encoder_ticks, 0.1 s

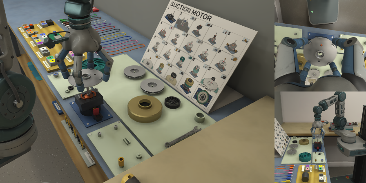R joints 74 -93 -2 123 -1 61 -21, 376 -67 941, -2 0 -100, 76 65 -2, 104, tips 0 -62 157, 62 0 157, 0 60 157, -61 0 157. Torso joints 542. Base. Camera 22 -642 1349, 58 57 -58, 71 -71 1
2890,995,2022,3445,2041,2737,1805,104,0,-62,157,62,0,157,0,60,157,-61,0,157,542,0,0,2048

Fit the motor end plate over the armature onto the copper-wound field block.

2888,996,2043,3468,2043,2694,1804,89,0,-51,157,44,0,156,0,44,155,-44,0,156,542,0,0,2048
